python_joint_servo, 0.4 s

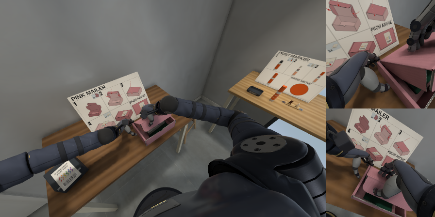R joints 36 47 -47 127 36 -73 55, 478 -130 155, 1 21 -98, 98 17 5, 45, tips 15 17 125, 21 77 125, 4 77 126, -12 77 122, -27 79 110. L joints 71 25 -106 95 25 -34 108, 532 -56 57, -8 -52 -85, -99 15 0, 71, tips 15 -4 124, 21 -91 125, 4 -89 125, -12 -90 122, -27 -91 108. Torso joints 718. Base. Camera 119 -38 648, 59 -32 -74, -48 -88 0
right.servo_j([0.621, 0.827, -0.824, 2.210, 0.635, -1.279, 0.956])
right.gripper.move(0.045)
right.move_thumb(0.015, 0.017, 0.125)
right.move_index(0.021, 0.077, 0.125)
right.move_middle(0.004, 0.077, 0.126)
right.move_ring(-0.012, 0.077, 0.122)
right.move_little(-0.027, 0.079, 0.110)
left.servo_j([1.246, 0.435, -1.851, 1.652, 0.444, -0.596, 1.884])
left.gripper.move(0.071)
left.move_thumb(0.015, -0.004, 0.124)
left.move_index(0.021, -0.091, 0.125)
left.move_middle(0.004, -0.089, 0.125)
left.move_ring(-0.012, -0.090, 0.122)
left.move_little(-0.027, -0.091, 0.108)
torso.move(0.718)
base.move(0.000, 0.000, 0.000)

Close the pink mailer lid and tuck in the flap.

right.servo_j([0.425, 0.871, -0.828, 2.280, 0.310, -1.112, 1.064])
right.gripper.move(0.031)
right.move_thumb(0.014, 0.022, 0.124)
right.move_middle(0.004, 0.077, 0.125)
right.move_ring(-0.012, 0.078, 0.122)
left.servo_j([1.242, 0.435, -1.851, 1.653, 0.442, -0.595, 1.885])
left.gripper.move(0.070)
left.move_index(0.021, -0.089, 0.126)
left.move_little(-0.027, -0.091, 0.109)
